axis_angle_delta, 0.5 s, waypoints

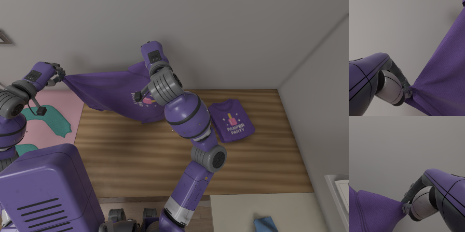R 650 -170 455, 62 0 -78, 74 34 58, 0, tips 15 48 121, 20 60 126, 4 57 125, -12 51 122. L 651 194 360, 58 0 -81, -76 35 -54, 0, tips 16 -47 121, 17 -59 125, 4 -54 124, -12 -52 122. Base. Camera 195 -225 903, 46 -3 -89, -2 -100 3

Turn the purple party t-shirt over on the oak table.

right position: -11.8 0.0 -12.5; rotation: -0.14 0.96 0.25 20.7; thumb: 0.4 2.2 -1.2; index: -0.1 -2.3 -1.0; middle: 0.1 -1.0 -0.5; ring: 0.0 0.0 0.0
left position: -11.7 0.0 -12.5; rotation: 0.11 0.96 -0.26 21.0; thumb: 0.3 -2.2 -1.2; index: 0.3 2.1 -0.9; middle: 0.0 0.6 -0.3; ring: 0.0 0.0 0.0
base: 0.0 0.0 0.0
